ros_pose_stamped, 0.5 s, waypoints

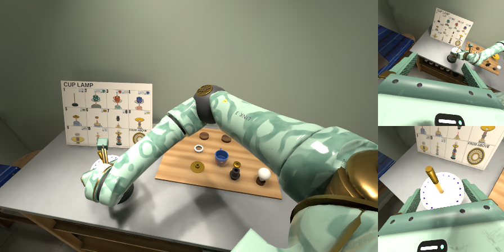R 562 -56 143, 80 -6 -60, -8 -100 0, 99. L 386 278 469, 70 -48 -53, -56 -83 1, 110. Base. Head -39 40. Camera 135 -53 597, 59 -48 -64, -63 -78 0
right_pose: {position: {x: 0.5623, y: -0.0563, z: 0.1431}, orientation: {x: 0.893, y: -0.037, z: 0.449, w: 0.016}}
right_gripper: {position: 0.0988}
left_pose: {position: {x: 0.3857, y: 0.2781, z: 0.4686}, orientation: {x: 0.837, y: -0.254, z: 0.462, w: 0.144}}
left_gripper: {position: 0.1100}
base: {forward: 0.0000, left: 0.0000, turn_left: 0.000}
head: {pan: -0.682, tilt: 0.699}

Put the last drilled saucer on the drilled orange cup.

right_pose: {position: {x: 0.5629, y: -0.0556, z: 0.1393}, orientation: {x: 0.893, y: -0.035, z: 0.449, w: 0.020}}
right_gripper: {position: 0.1098}
left_pose: {position: {x: 0.3854, y: 0.2781, z: 0.4689}, orientation: {x: 0.837, y: -0.254, z: 0.463, w: 0.144}}
base: {forward: 0.0000, left: 0.0001, turn_left: 0.000}
